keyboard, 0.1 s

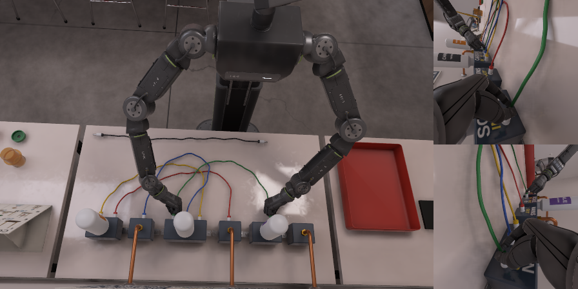R -101 1342 256, 0 79 -61, 100 0 0, 0, tips 16 30 104, 15 45 104, 6 37 62, -8 34 55, -18 33 50. L 310 1341 255, 0 80 -60, 100 0 -1, 0, tips 14 -30 105, 14 -45 106, 5 -37 61, -8 -34 55, -18 -33 49. Base. Camera 1381, 5 92 39, 100 -6 0

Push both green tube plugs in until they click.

R> thumb 0 -2 1
